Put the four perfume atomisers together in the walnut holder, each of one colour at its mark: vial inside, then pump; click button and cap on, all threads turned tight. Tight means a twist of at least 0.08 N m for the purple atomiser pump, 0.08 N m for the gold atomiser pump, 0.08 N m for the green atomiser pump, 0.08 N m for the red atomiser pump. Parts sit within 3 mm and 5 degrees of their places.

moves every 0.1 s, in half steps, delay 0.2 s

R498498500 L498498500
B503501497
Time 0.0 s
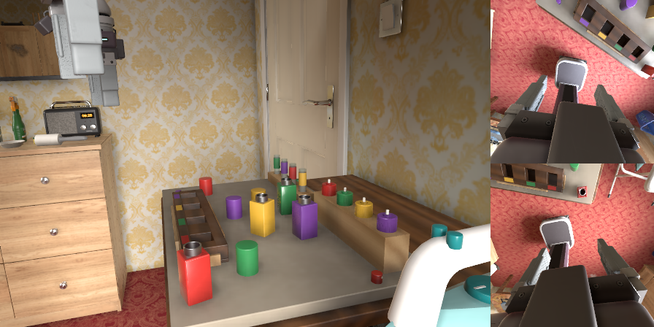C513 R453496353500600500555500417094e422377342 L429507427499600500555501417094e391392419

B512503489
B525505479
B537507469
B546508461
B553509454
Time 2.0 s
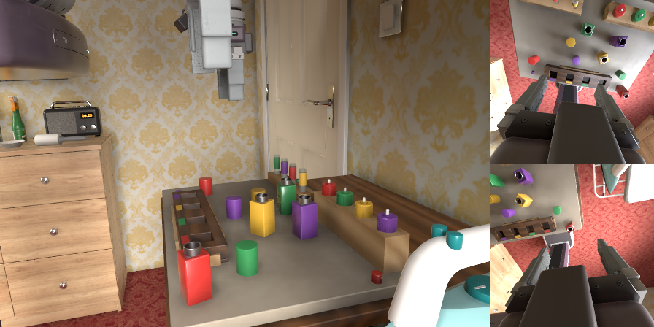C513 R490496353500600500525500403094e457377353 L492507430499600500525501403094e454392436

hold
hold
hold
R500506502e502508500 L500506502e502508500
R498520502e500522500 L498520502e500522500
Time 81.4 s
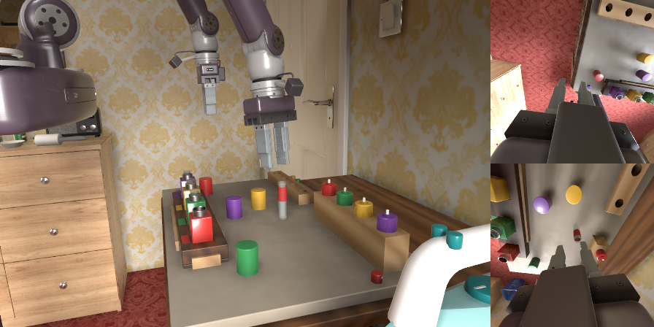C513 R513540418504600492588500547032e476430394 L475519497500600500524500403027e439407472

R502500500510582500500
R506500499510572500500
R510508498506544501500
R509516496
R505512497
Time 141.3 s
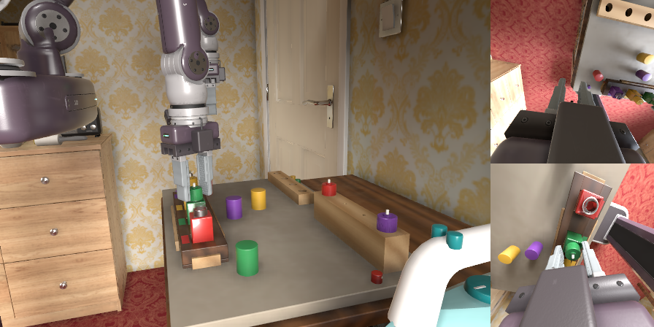C513 R475549403500600500434500425038e465423394 L475519497500600500524500403027e440407472

R498500498500386500500e502500502 Le500498500
R500500498500386500500
R500498498500386500500
R498498498500384500500e502500500 Le500498500
R498498498500384500500
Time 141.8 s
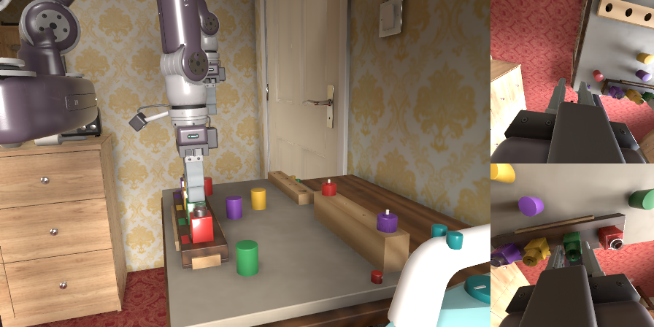C513 R475549403500600500545500411038e466423395 L475519497500600500524500403027e440406472

R500498498500384500500e497502495 Le502498500
R500498498500384500500
R500498498500386500500e497502496 Le502498502
R498498498500386500500
R500498498500384500500
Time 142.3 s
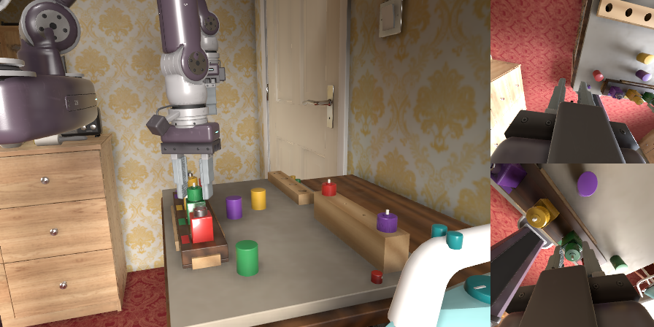C513 R474549403500600500600500498038e466423395 L475519497500600500524500403027e440406472

R500498498500384500500
R500500498500386500500
R498500498500386502500 Le495506497
R498498498500392502500
R498500498500432500500
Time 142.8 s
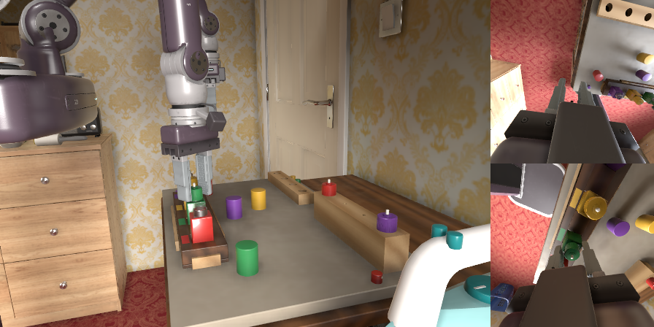C513 R475549403500600500558500581038e467423396 L475519497500600500524500403027e440406472

R500500498502476498462
Re461508461
Re464508465
Re464508465
Re464508465
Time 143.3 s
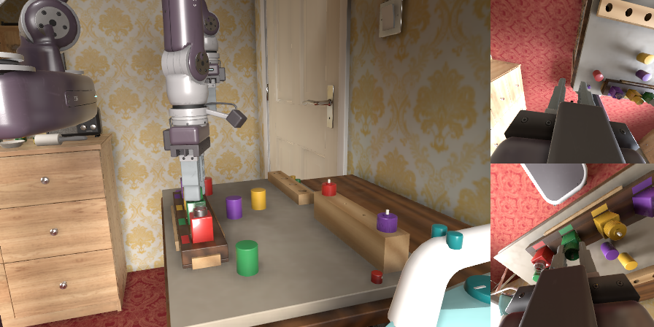C513 R474549403499600500510500599027e470422398 L475519497500600500524500403027e439407472

Re464508465
Re462508465
Re462508465
Re462508465
Re462508465
Re462508465
Re464510465
R500500498e464510465
Re464510465
Re464510465
Re464510465
Re464510465
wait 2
R499500496500538500500
R500500498500574500500
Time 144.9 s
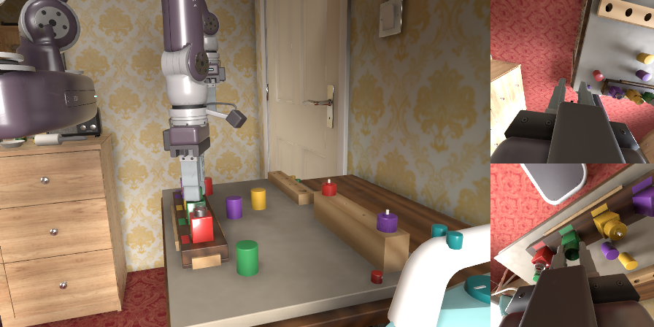C513 R474549403499600500511500599027e469422398 L475519497500600500524500403027e440407472

R498500500500594500500
R498500500500604500500
R498500500502610502500
R498500500502612502500
R498500500502612502500
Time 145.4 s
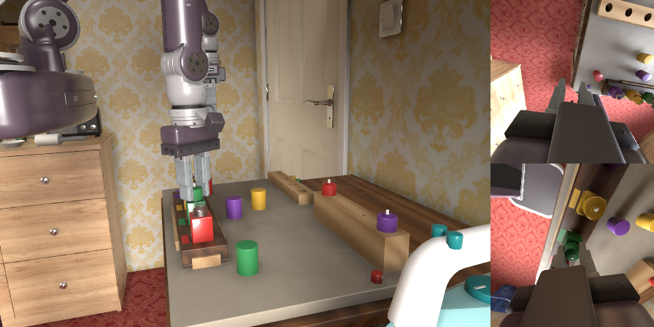C513 R474549403500600500576500565027e469422398 L475519497500600500524500403027e440407472

R498500500502612502500
R498500500502612502500
R498500502500612502500
R498500502500612502500
R498500502502612502500
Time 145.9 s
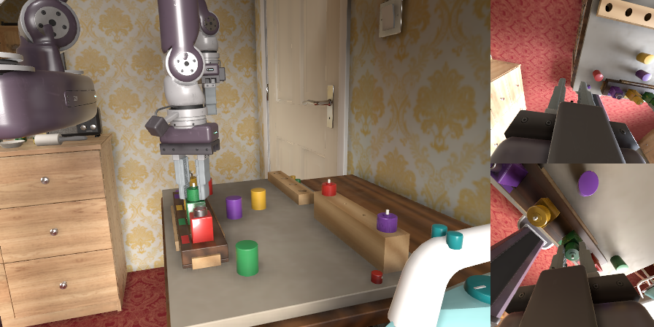C513 R474549403501600500594499467027e467423396 L475519497500600500524500403027e440407472

R498500502502614502500
R501500504502614502500
R501500504502612502500
R501500504502612502500
R501500504504612501500
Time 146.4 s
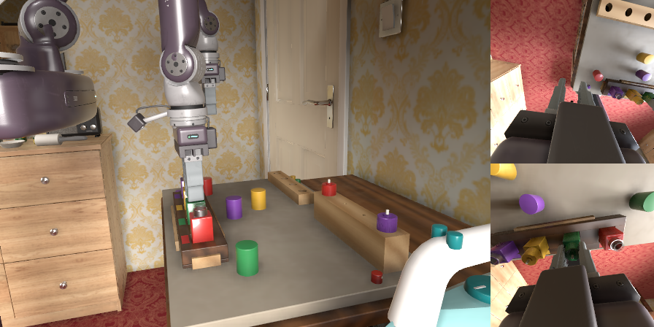C513 R474549403501600499507499400027e468423397 L475519497500600500524500403027e440407472

R501500504504612501500
R501500504504612501500
R501500506502612502500
R501500506502612502500
R503500505504612501500
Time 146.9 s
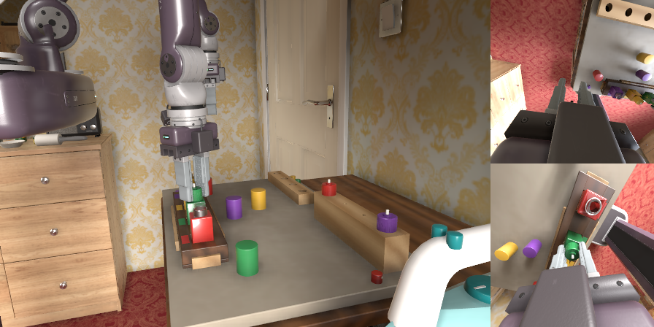C513 R474549402501600499424500435027e468423397 L475519497500600500524500403027e440407472

R503500504504612499500
R503500504502612500500
R503500504502588500500
R503500505502544500500
hold
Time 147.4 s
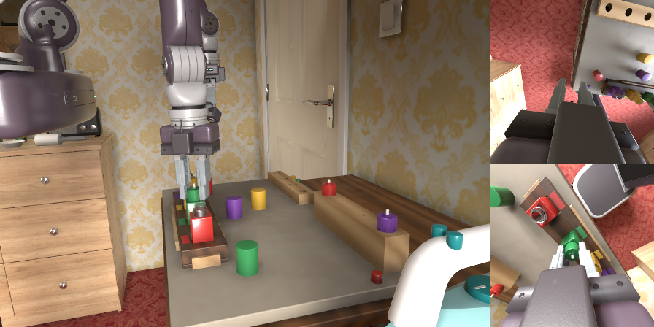C513 R474549403500600499405500531027e468423397 L475519497500600500524500403027e440407472

hold
R500498502502502500500
R500498502502508500500
R500500502502518500500
R500500502502518500500
